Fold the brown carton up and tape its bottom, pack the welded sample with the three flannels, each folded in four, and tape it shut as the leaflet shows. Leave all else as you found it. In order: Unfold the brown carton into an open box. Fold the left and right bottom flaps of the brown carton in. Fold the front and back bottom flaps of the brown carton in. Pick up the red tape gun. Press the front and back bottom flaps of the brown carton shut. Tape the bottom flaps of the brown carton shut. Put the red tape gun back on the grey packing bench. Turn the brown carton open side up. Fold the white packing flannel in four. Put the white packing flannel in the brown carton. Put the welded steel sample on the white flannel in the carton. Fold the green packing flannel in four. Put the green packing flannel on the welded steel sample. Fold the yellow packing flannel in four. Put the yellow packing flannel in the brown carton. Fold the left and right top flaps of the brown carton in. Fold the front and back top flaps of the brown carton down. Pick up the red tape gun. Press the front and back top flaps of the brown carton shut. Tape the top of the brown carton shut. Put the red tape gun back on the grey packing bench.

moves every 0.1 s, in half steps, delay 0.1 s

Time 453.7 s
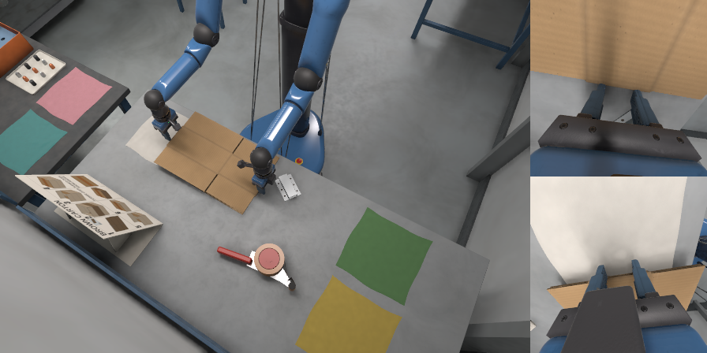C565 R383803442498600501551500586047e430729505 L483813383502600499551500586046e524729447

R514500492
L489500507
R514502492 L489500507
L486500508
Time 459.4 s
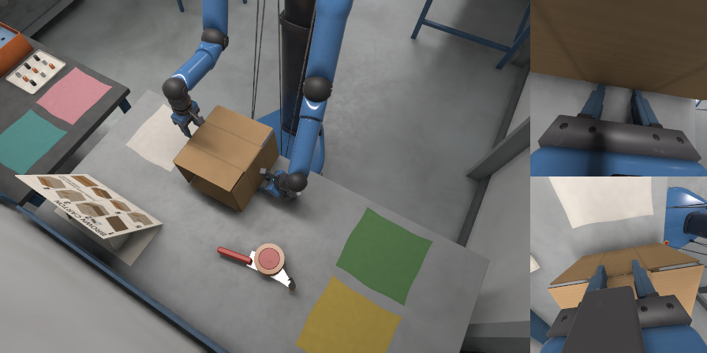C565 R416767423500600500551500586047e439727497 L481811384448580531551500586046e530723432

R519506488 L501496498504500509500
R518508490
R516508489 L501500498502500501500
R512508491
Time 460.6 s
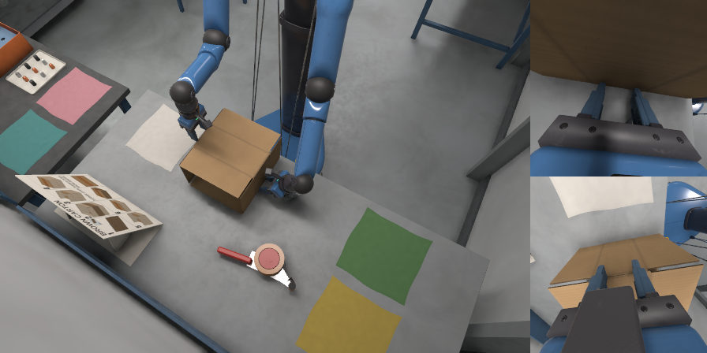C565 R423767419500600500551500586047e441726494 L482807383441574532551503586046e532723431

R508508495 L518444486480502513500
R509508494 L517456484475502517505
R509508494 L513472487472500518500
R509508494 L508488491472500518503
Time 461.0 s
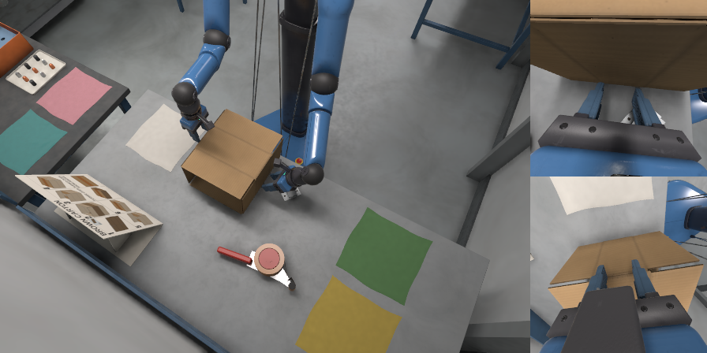C565 R425767418500600500551500586047e442726494 L487795379434572519550524583051e537729443

R509508494 L505492492471502520500
R509508494 L506492490471502520503
R509508494 L506492490472500518500
R509508494 L505494492472500518503
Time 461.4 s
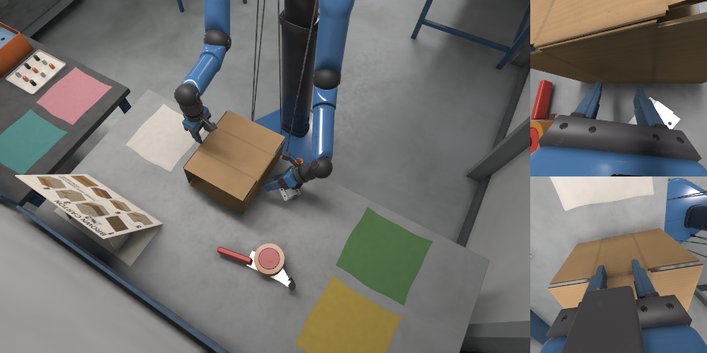C565 R427767416500600500551500586047e442726493 L488792378424565505546549574057e540732450

R509508494 L505492492471500517500
R509508494 L507490493471502517504
R509508494 L507490493471502520500
R509508494 L506492494471500520503
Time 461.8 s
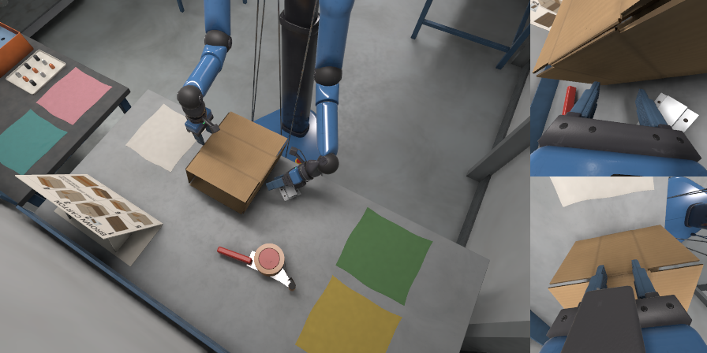C565 R429768415500600500551500586047e443725492 L490790376416553492538570560064e542733456

R509508494 L507490493472500518500
R509508494 L507490493472502518503
R509508494 L507490493472502518500
R508508495 L508490495472500518503
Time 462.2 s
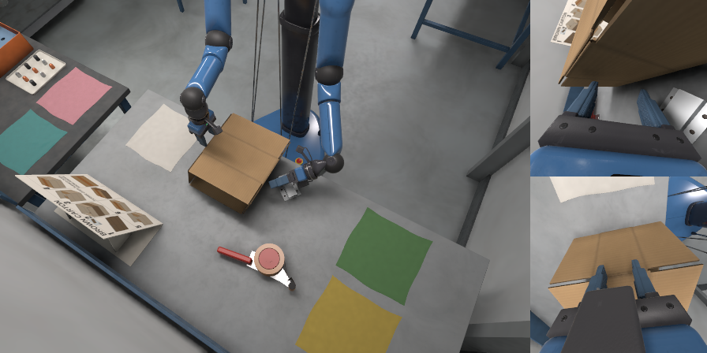C565 R431769414500600500551500586047e444725491 L492788375409537483527586543070e543733458

R508508495 L508488495471500517500
R509508494 L508488495471500517503
R509508494 L509488494471502520500
R508506495 L508490495472502518500
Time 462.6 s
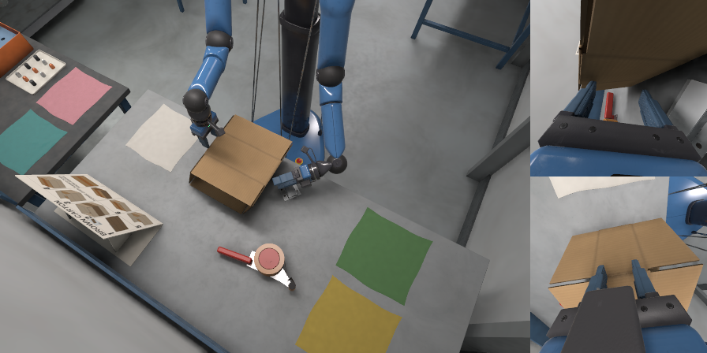C565 R433769412500600500551500586047e444725490 L494786374405519476514597522076e544733456

R508506495 L507490497474500515500
R508506495 L507490497477500514504
R505506496 L506492499484502511500
L503494499489502507500
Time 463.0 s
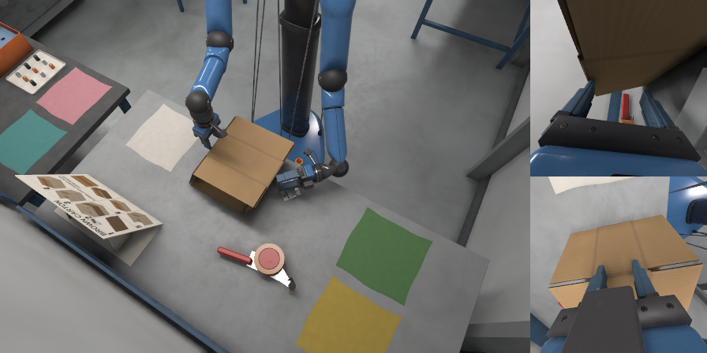C565 R435770411500600500551500586047e445724490 L495783373403503475502600503080e545732450

hold
hold
L498500499
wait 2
R492498505
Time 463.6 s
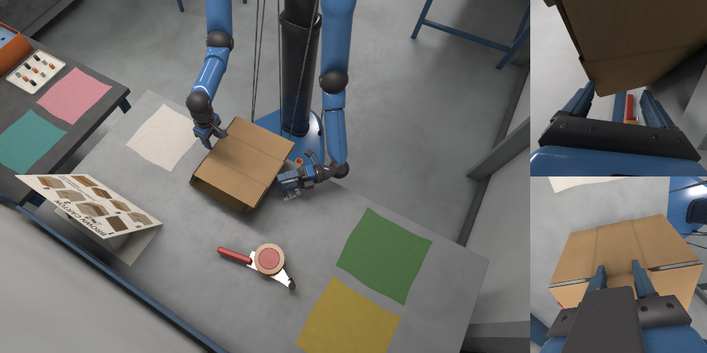C565 R435770411500600500551500586047e445724489 L496783373403500476500600500080e546731447

R483492508
R474490515
R467490519
R466492521
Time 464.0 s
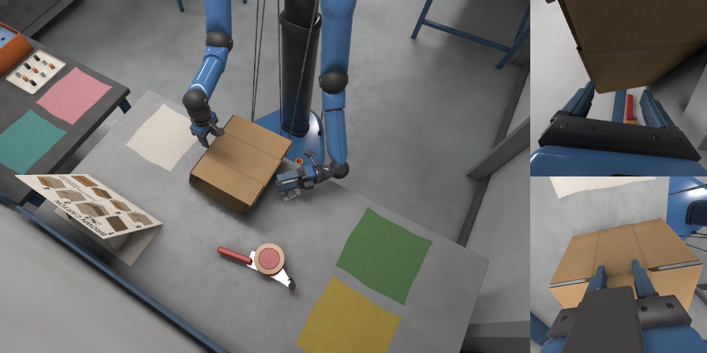C565 R432769413500600500551500586047e444725491 L495783372403500476500600500080e546731447

R465494523
R465496523
R466500521
R472502518
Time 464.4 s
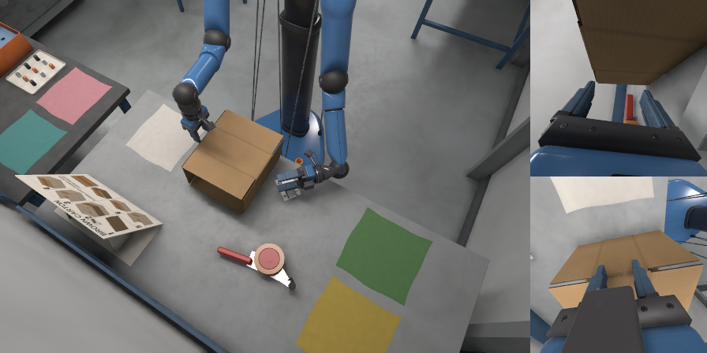C565 R424767418500600500551500586047e442726494 L495783373403500476500600500080e546731447

R480502513
R489502507
hold
hold
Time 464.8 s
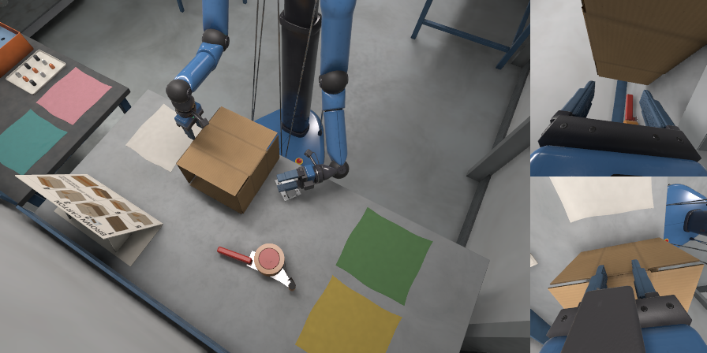C565 R419767421500600500551500586047e440727495 L495783373403500476500600500080e546731447

R502502501
hold
R492504505
R484504511
R475508517
